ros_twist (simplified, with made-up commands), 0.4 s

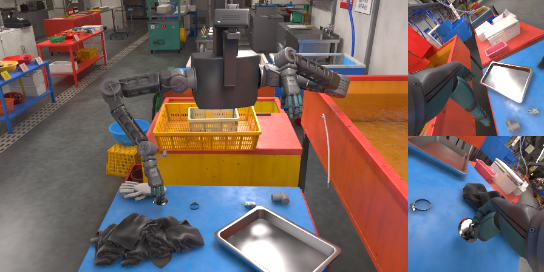R 400 -386 105, 1 -1 -100, 97 22 0, 6, tips 14 38 124, 24 67 126, 6 51 123, -10 40 62. L 463 166 500, 0 0 -100, -100 0 0, 96, tips 15 12 123, 21 -106 124, 4 -106 125, -13 -107 122. Base. Camera 1792 -373 1004, -91 13 -40, 15 99 -2

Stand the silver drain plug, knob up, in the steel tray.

right_twist: {linear: {x: 0.097, y: 0.176, z: 0.059}, angular: {x: -0.01, y: 0.00, z: 0.04}}
right_gripper: {position: 0.000}
right_thumb: {thumb_x: 0.002, thumb_y: 0.010, thumb_z: -0.004}
right_index: {index_x: 0.000, index_y: -0.009, index_z: -0.003}
right_middle: {middle_x: 0.000, middle_y: -0.004, middle_z: -0.002}
right_ring: {ring_x: 0.000, ring_y: 0.003, ring_z: -0.010}
left_twist: {linear: {x: 0.000, y: 0.000, z: 0.000}, angular: {x: 0.00, y: 0.00, z: 0.00}}
left_gripper: {position: 0.096}
left_thumb: {thumb_x: 0.000, thumb_y: 0.000, thumb_z: 0.000}
left_index: {index_x: 0.000, index_y: 0.000, index_z: 0.000}
left_middle: {middle_x: 0.000, middle_y: 0.000, middle_z: 0.000}
left_ring: {ring_x: 0.000, ring_y: 0.000, ring_z: 0.000}
cmd_vel: {linear: {x: 0.000, y: 0.000}, angular: {z: 0.000}}
